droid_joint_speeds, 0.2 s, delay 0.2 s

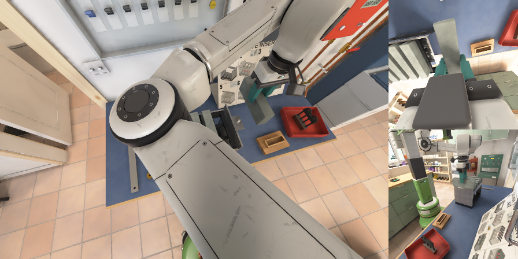R joints -50 78 83 101 -78 -99 -64, 786 -7 299, 1 1 -100, 27 -96 -1, 34. Torso joints 532. Camera 502 197 650, 41 1 -91, 3 -100 0

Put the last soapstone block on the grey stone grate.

[-0.59, -0.03, 0.14, 0.32, 0.02, 0.06, 0.31, 0.77, -0.005]
